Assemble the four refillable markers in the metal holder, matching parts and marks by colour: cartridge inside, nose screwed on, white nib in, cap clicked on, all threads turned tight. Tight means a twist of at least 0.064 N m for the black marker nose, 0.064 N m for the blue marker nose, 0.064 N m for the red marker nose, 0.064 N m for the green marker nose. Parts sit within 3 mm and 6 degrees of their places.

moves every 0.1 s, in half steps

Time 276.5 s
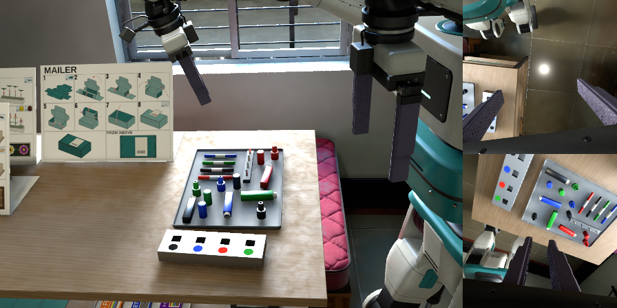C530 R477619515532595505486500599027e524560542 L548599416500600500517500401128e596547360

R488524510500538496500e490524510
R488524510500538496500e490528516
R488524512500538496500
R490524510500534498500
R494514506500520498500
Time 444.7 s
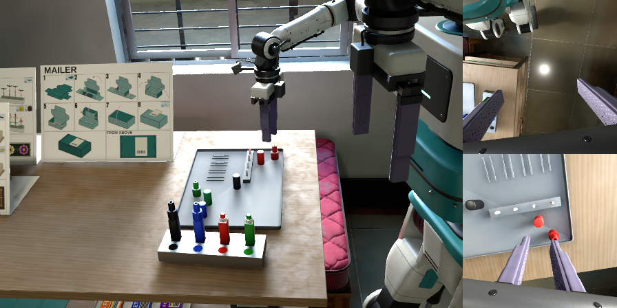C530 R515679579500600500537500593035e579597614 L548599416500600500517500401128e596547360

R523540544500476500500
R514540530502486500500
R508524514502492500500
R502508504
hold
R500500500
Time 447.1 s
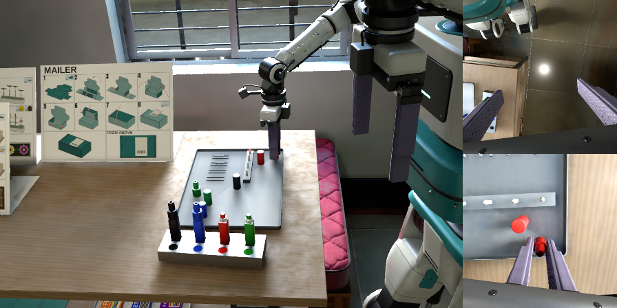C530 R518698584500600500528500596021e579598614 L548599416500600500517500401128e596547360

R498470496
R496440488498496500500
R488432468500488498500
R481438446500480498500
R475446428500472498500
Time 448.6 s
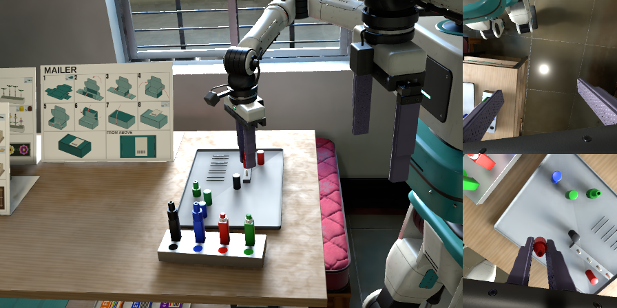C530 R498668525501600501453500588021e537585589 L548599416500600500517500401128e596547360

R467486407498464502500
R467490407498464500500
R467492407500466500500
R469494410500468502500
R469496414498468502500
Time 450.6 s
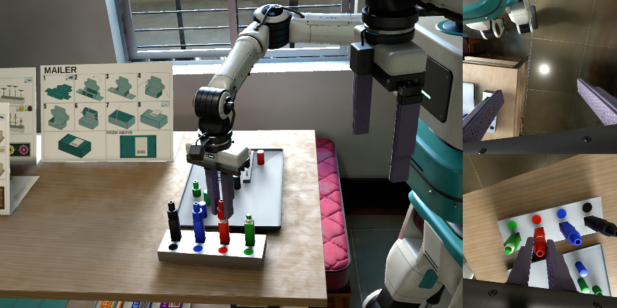C530 R484674484500600500414500552021e517590549 L548599416500600500517500401128e596547360

R500508502502500500500
hold
hold
R502496502
R502482502e500486498
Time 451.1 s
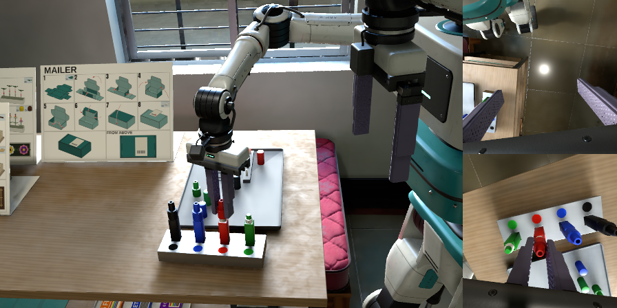C530 R484673484500600501414499552021e517590549 L548599416500600500517500401128e596547360

R500472500e502478500
R500470500
R500482500
R500494500
hold
hold
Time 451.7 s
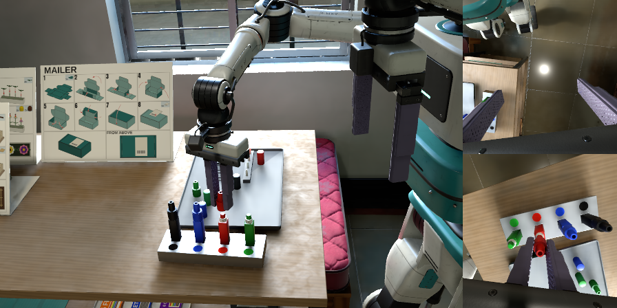C530 R484668484500600501414499552021e517586549 L548599416500600500517500401128e596547360

R500510498
R500518498
R500522498
R500522500
R500522500
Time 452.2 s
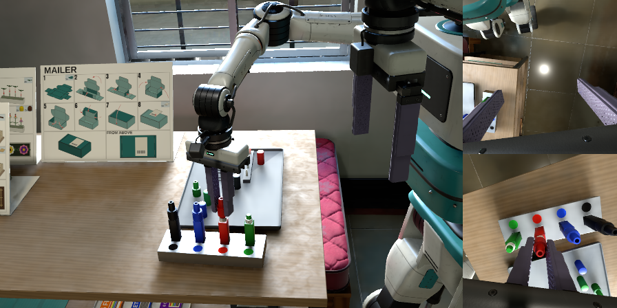C530 R484673484500600501414500552021e517588548 L548599416500600500517500401128e596547360

R498516500
R498510500
R500504500
hold
hold
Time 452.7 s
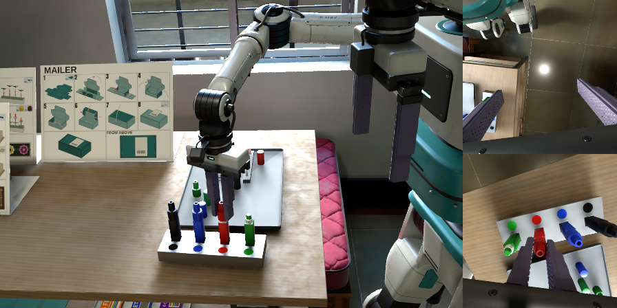C530 R484675484500600501414499552021e517590548 L548599416500600500517500401128e596547360

R500502500500544500500
R500502500500588500500
R500502500500604500500
R500502500500604500500
R500502500500604500500
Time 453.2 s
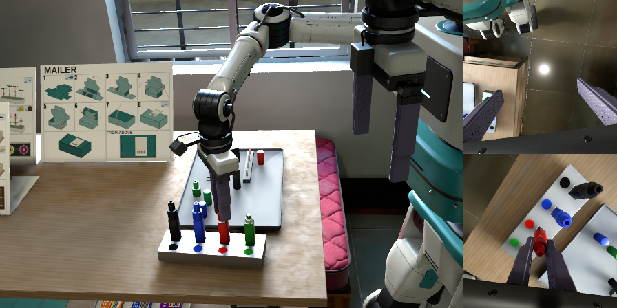C530 R484675483500600501470500596021e517589548 L548599416500600500517500401128e596547360

R500502500500604500500e500490496
R500502502500604502500
R500502502500604502500
R500502502502604500500
R498502500502604500500
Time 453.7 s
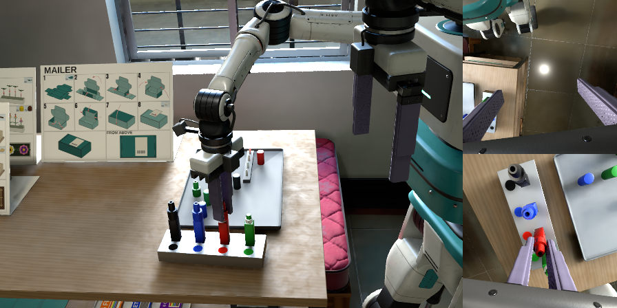C530 R484675483500600500564500577021e517587548 L548599416500600500517500401128e596547360

R500502502502606500500
R500502502502606500500e500486490
R500502502502604500500
R500502502502596500500
R500502502502560500500
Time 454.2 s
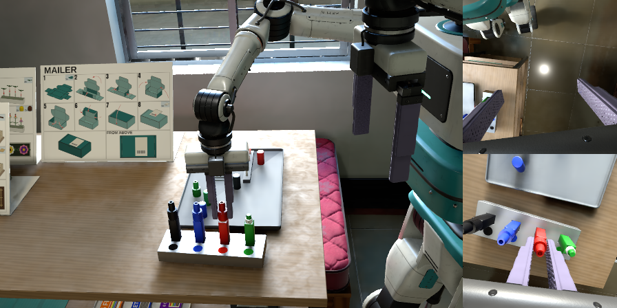C530 R484675483500600500599500490021e517584546 L548599416500600500517500401128e596547360

hold
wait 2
R500502502502500500510
R500502502502500500509
hold
hold
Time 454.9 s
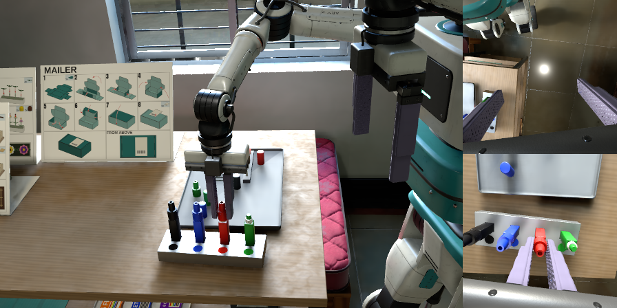C530 R484675484500600500598500481029e517584546 L548599416500600500517500401128e596547360

R500502500500500500500
hold
R500498498500476500500
R500498498500432500500
R500500500500402500500
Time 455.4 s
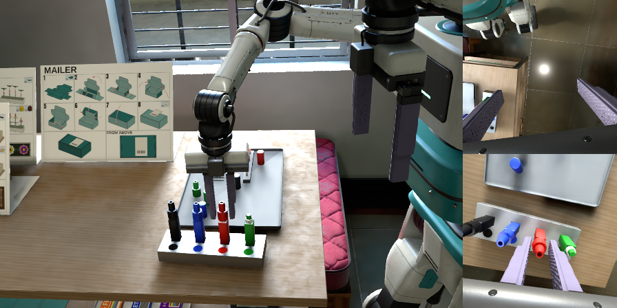C530 R484675483500600501600500505030e517585546 L548599416500600500517500401128e596547360

R500500500500394500500
R500500500500392498500
R500500500500392498500
R500500500500392500500
R500500500498392500500e500504504
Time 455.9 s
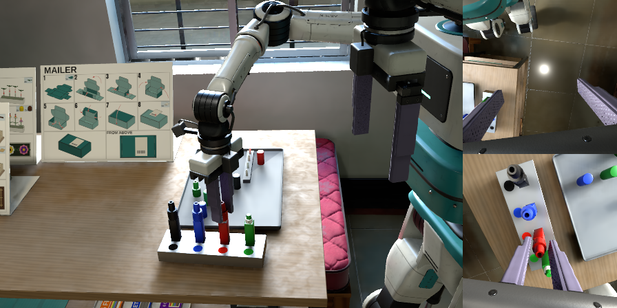C530 R484675484500600501548499588030e517588547 L548599416500600500517500401128e596547360

R500500500498394500500
R500500500500394500500
R500500500500392500500
R498500500500392500500
R500500502500392498500
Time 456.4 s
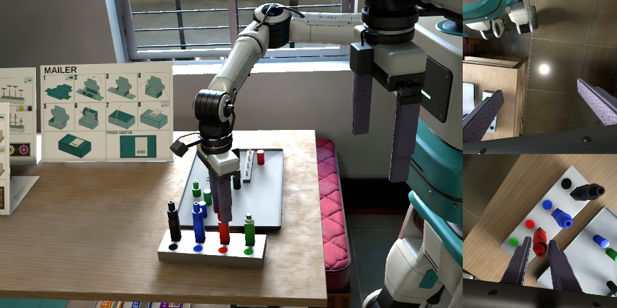C530 R484675484500600501449499586030e517590548 L548599416500600500517500401128e596547360

R500500500500392498500
R500500498498394500500e500502502
R500500500498394500500
R500500500500392500500
R500502500500392500500
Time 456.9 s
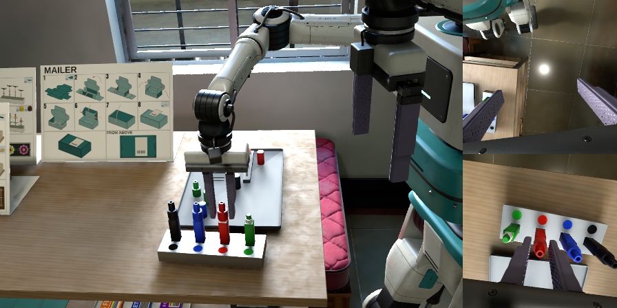C530 R484675484500600500400500501030e517591549 L548599416500600500517500401128e596547360

R500500500500392498500
R500500500500392498500
R500500500500392500500e500500500
R500500500500394500500
R500500500500394500500
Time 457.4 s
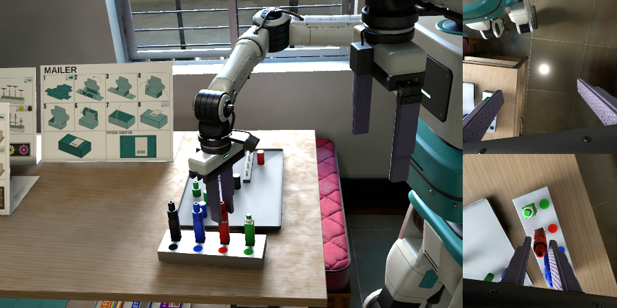C530 R484675484500600501447500415030e517592549 L548599416500600500517500401128e596547360

R500502500500392498500
R500500500500392498500
R500500500500392500500
R502500500500392500500
R500500500500392500500e500500500
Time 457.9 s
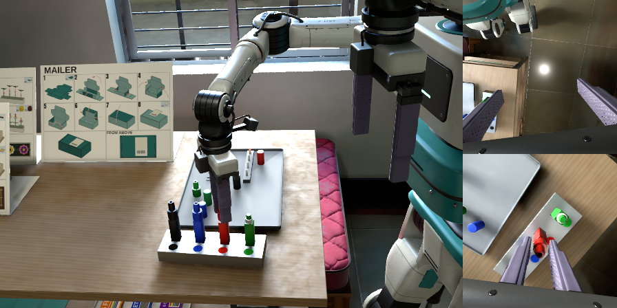C530 R484675484500600501546501411030e517594549 L548599416500600500517500401128e596547360

R500500500500418500500
R500500500500462500500
R500500500
hold
R500500500500500500470
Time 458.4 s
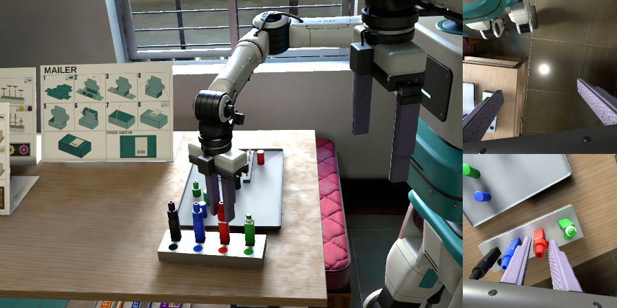C530 R484675484500600501575500434030e517594549 L548599416500600500517500401128e596547360

hold
hold
hold
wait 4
R500500500500546500500
R500500500500592500500
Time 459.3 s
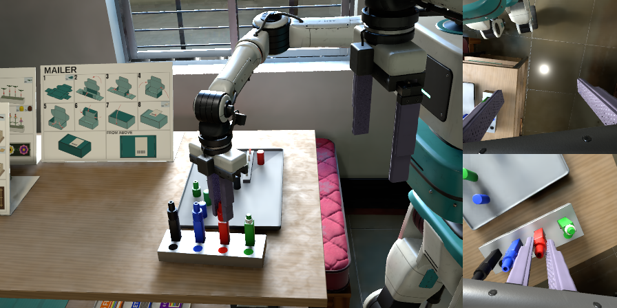C530 R484675484500600501565500424021e517594549 L548599416500600500517500401128e596547360

R500500500500608500500e500494498
R500500500500608500500
R500500500500608500500
R500500500500608500500
R500500500502608500500
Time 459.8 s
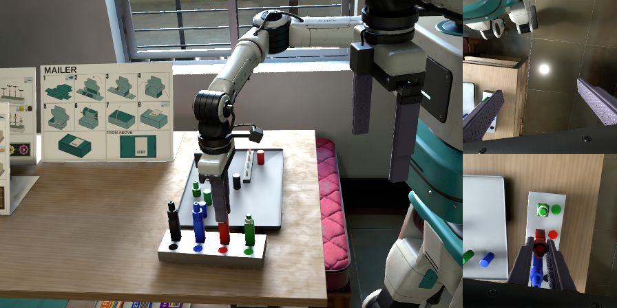C530 R484675483501600500469500405021e517593549 L548599416500600500517500401128e596547360

R500500502502608500500
R500500502502608502500e500490498
R500500502502608502500
R500500502502608500500
R500500502502610500500
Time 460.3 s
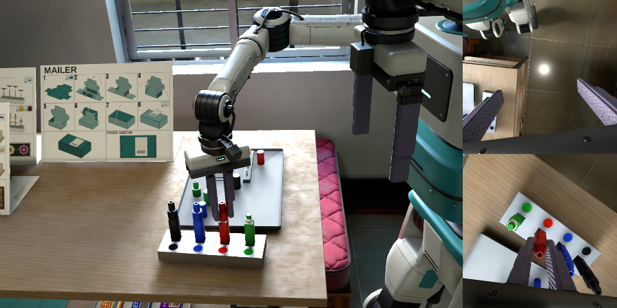C530 R484675483500600500402500478021e517592549 L548599416500600500517500401128e596547360

R500500502502610500500e500490496
R500500502502608500500
R500500502502608500500
R500500502502608500500
R500500502502608500500
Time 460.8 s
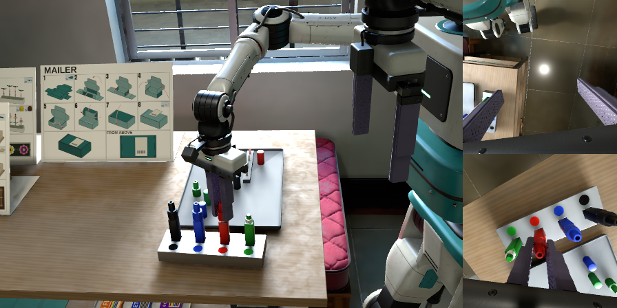C530 R484675483501600500432500573021e517590548 L548599416500600500517500401128e596547360

R502500500502608500500
R502500500502608500500e500490494
R500500502502608500500
R500500502502608500500
R500500502502608500500
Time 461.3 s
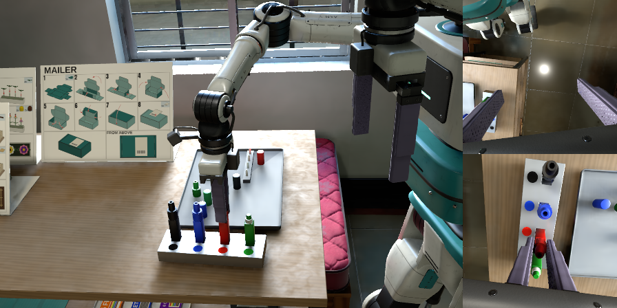C530 R484676483500600500528500596021e517588548 L548599416500600500517500401128e596547360

R500500500502608500500
R500500500502610500500e500484490
R502500502502610500500
R502500502502608500500
R502500500502608500500
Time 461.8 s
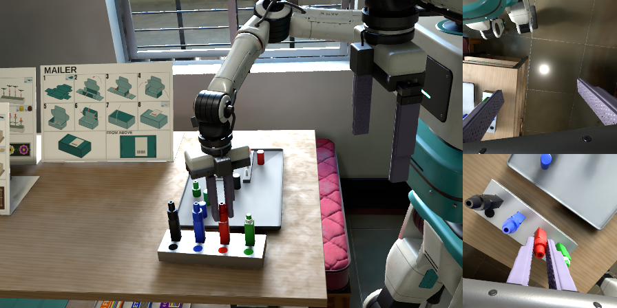C530 R484676484500600500597500525021e517585547 L548599416500600500517500401128e596547360

R500500500502600500500
R500500500500562498500
R500500500500522498500
hold
hold
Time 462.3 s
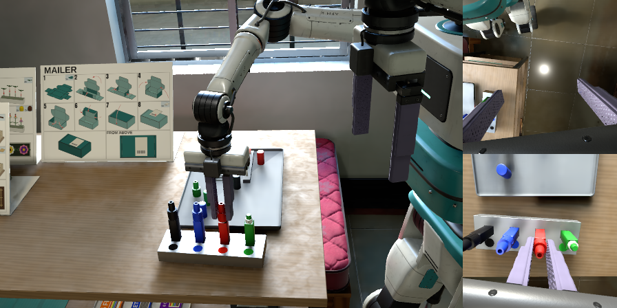C530 R484676483500600500597500476021e517584546 L548599416500600500517500401128e596547360

R502500500500500500510
R502500500500500500509
hold
hold
hold
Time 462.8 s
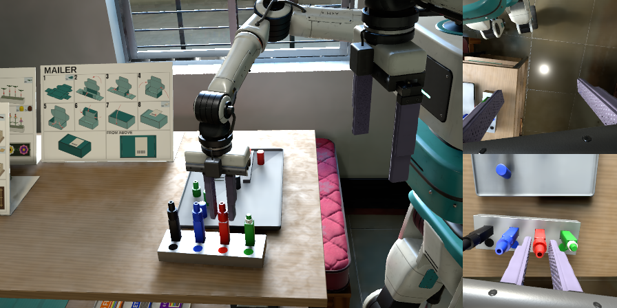C530 R484676483500600500597500476030e517584546 L548599416500600500517500401128e596547360

hold
R498500500500492500500
R498500500500454500500
R500500500500414500500
R500500502500396500500
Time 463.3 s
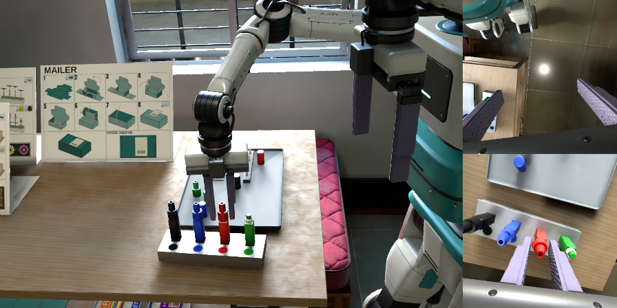C530 R484676483500600501599500510030e517585546 L548599416500600500517500401128e596547360

R502500502500392498500
R500500500500392498500
R498500498500394500500
R500500500498394500500
R502500500498392500500e500502504
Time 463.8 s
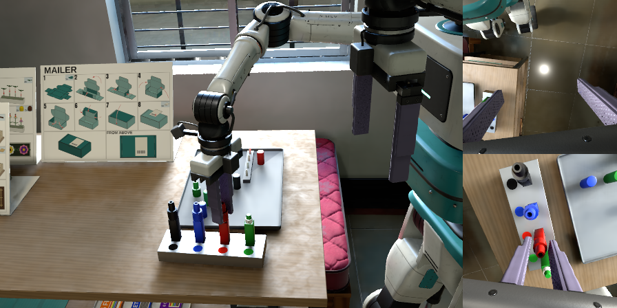C530 R484676483501600500543499590030e517588548 L548599416500600500517500401128e596547360

R500500500500392500500
R500500500500392500500
R500500500500392500500
R500500500500392500500
R500500500500392498500
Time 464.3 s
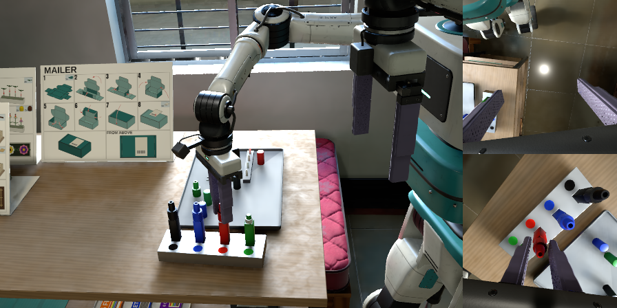C530 R484676484500600501444499583030e517590548 L548599416500600500517500401128e596547360

R500500500500394498500
R500500500498394500500
R500500500498392500500
R500500500500392500500e500502500
R500500500500392498500
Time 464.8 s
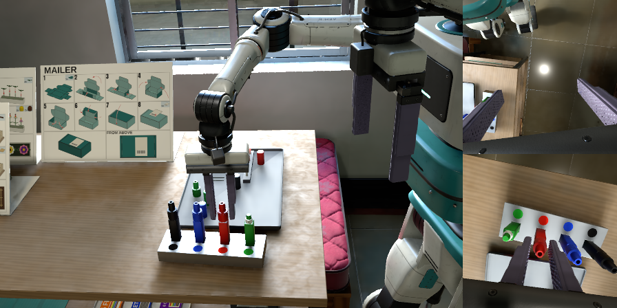C530 R484676484500600500400500495030e517592549 L548599416500600500517500401128e596547360

R500500500500392498500
R500500500500394500500
R500502500500394500500e500502500
R500500500500392500500
R500500500500392500500
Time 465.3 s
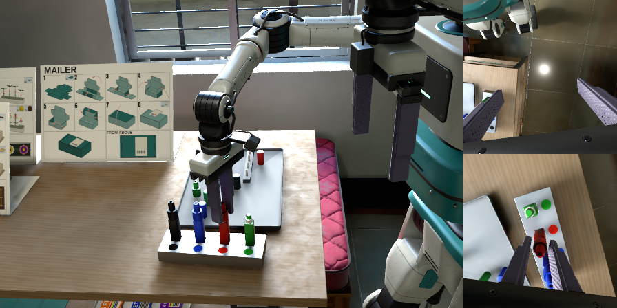C530 R484676484500600500452500412030e517593549 L548599416500600500517500401128e596547360

R500500500500392498500
R500500500500392498500
R500500500500392500500
R500500500500394500500e500494498
R500500500500400500500
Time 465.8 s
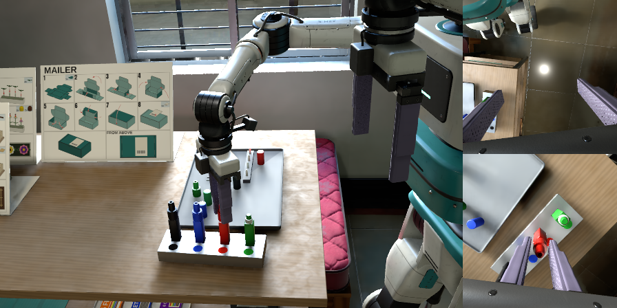C530 R484676484500600500551500414030e517594549 L548599416500600500517500401128e596547360

R500500500500438500500
hold
R500500500500498500500
R500500500500500500470
hold
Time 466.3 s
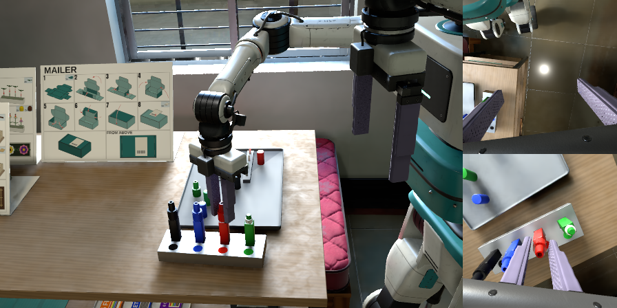C530 R484676484500600500572500431030e517593549 L548599416500600500517500401128e596547360

hold
hold
hold
hold
R500500500500546500500
R500500500500590500500
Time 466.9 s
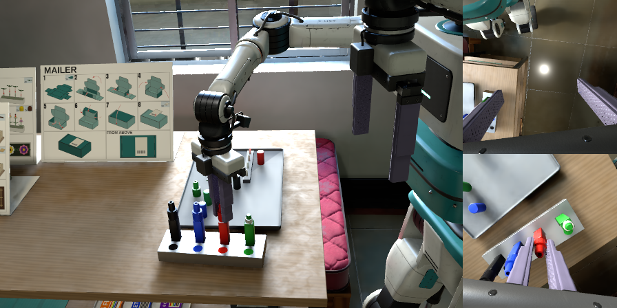C530 R484676483500600500554500416021e517593549 L548599416500600500517500401128e596547360

R500500500500606500500
R500500500502608500500
R500500502502606500500
R500500502500606500500
R500500502500608500500e500494500
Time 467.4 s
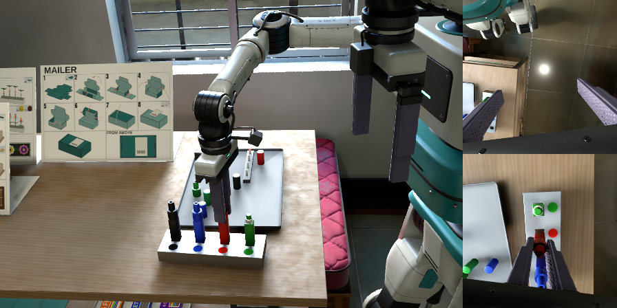C530 R484676483500600500456500410021e517593549 L548599416500600500517500401128e596547360

R500500502502608500500
R500500500502608500500
R500500502502608500500
R500500502502606500500
R500500502502606500500e500488496
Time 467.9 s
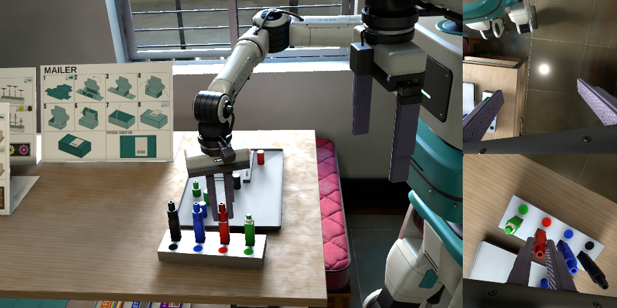C530 R484676483501600500400500491021e517592549 L548599416500600500517500401128e596547360

R500500502502608500500
R500500500502608500500
R500500500502606500500
R502500500502606500500
R502500502502608500500
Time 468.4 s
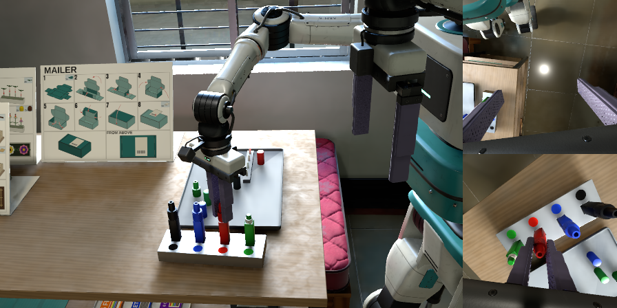C530 R484676483500600500440500580021e517591548 L548599416500600500517500401128e596547360

R500500500502608500500
R500500500502608500500e500488492
R500500500502602500500
R502500502500576500500
R502500502500550500500
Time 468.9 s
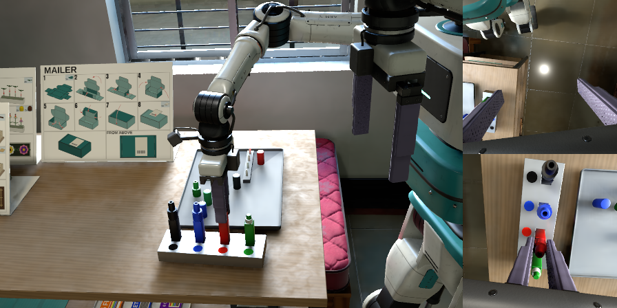C530 R484676484500600500523500597021e517588548 L548599416500600500517500401128e596547360

R500500500502538500500
R500500500502536500500
R500500500500534500500
R500500502500540500500
R500500502500566500500
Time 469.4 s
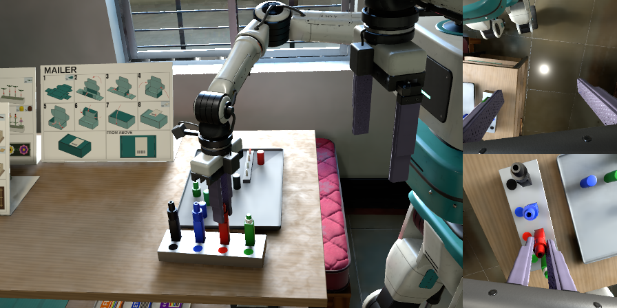C530 R484676483500600500558500581021e517588548 L548599416500600500517500401128e596547360

R500500500502592500500
R500500500502604500500
R500500500502606500500e500490492
R502500502500608500500
R500500502500600500500
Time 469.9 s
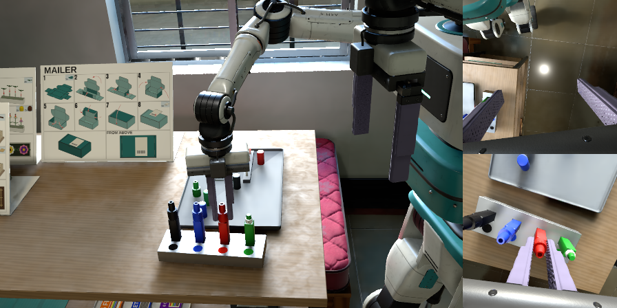C530 R484676484500600500600500496021e517586547 L548599416500600500517500401128e596547360

R500500500500562500500
hold
hold
hold
R500500500502500498510
R500500500502500498509
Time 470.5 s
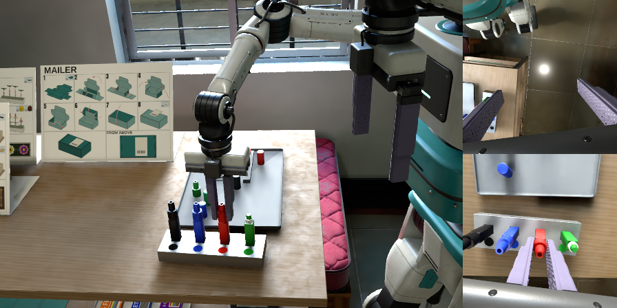C530 R484676483500600500598500478021e517586546 L548599416500600500517500401128e596547360

R502500502500500500500
R502500502
hold
hold
R500500498500476500500
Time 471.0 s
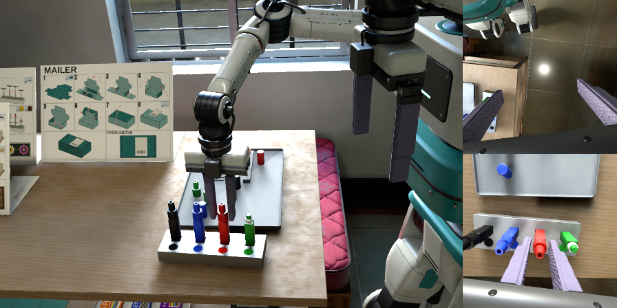C530 R484676484500600500598500478030e517586547 L548599416500600500517500401128e596547360

R500500500500432500500
R500500500500402500500e500504502
R500500500500394500500
R500500500500392500500
R500500500500392500500
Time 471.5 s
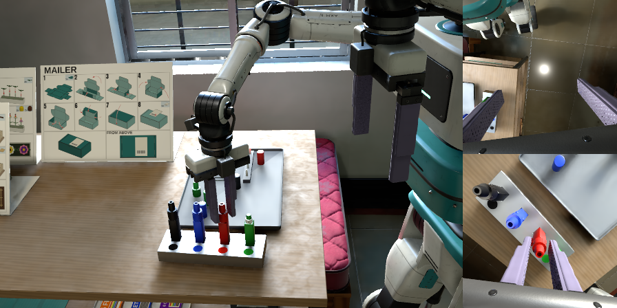C530 R484676484500600501581500559030e517587547 L548599416500600500517500401128e596547360

R500500500500392498500
R500500500500392498500
R498500500498392500500
R500500500498394500500e500504504
R500500500500394500500
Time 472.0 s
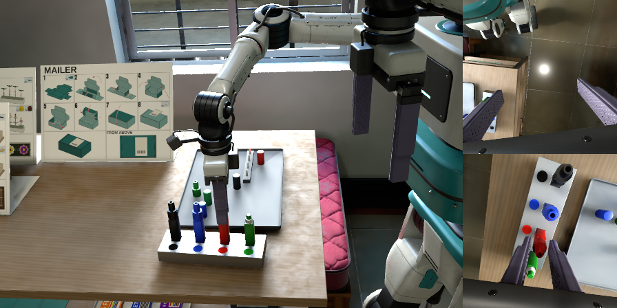C530 R484676484500600500491500600030e517590548 L548599416500600500517500401128e596547360

R500500500500392500500
R500502500500392500500
R500500500500392500500
R500500500500392498500
R500500500500394498500e500498498
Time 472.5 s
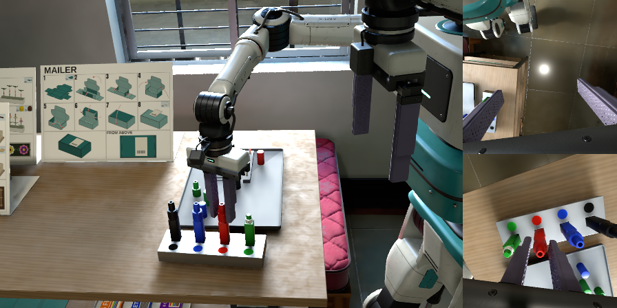C530 R484676484500600501410500543030e517592548 L548599416500600500517500401128e596547360

R500500500498394500500
R500500500498392500500
R500500500500392498500
R500500500500392500500
R500500500500392500500
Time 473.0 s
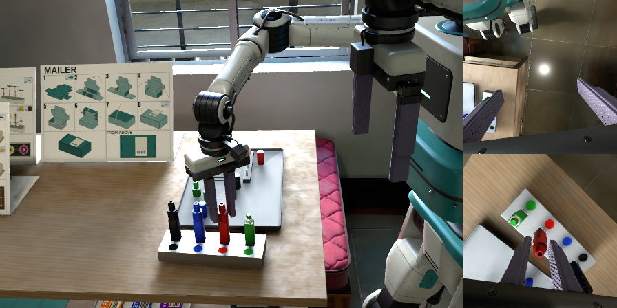C530 R484676483500600500416500445030e517592549 L548599416500600500517500401128e596547360

R500500500500394500500
R500500500500394498500
R500500500500392498500
R500500500500392500500e500500500
R500500500500392500500
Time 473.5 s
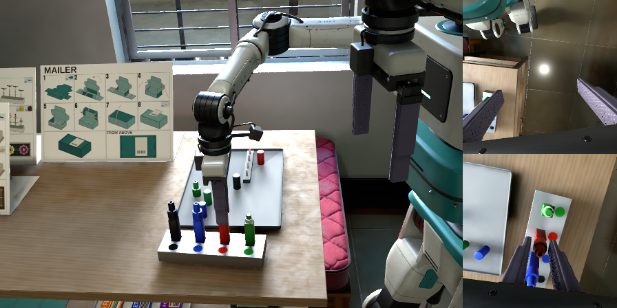C530 R484676484500600500504500400030e517594549 L548599416500600500517500401128e596547360

R500500500500392500500
R500502500500392500500
R500500500500418500500
R500500500500462500500
R500500500500490500500
